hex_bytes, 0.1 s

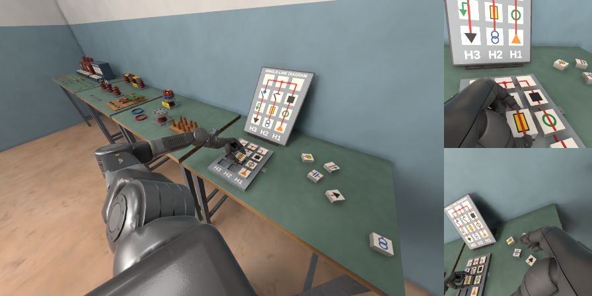R 412 174 105, -65 45 61, 74 20 64, 96, tips 15 -12 123, 21 106 124, 4 106 125, -13 107 122, -28 104 102. L 73 496 524, 59 70 -39, -61 8 -79, 25, tips 14 -18 124, 14 -72 125, 6 -45 63, -10 -43 56, -22 -42 51. Base. Head 57 39. Camera 546, -2 64 76, 100 3 0

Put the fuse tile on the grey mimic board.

800800800800800800000800800800800800800800800800800800800800800800800800800800800800E6F800800800800800800800800800800800800800800800800800800800800
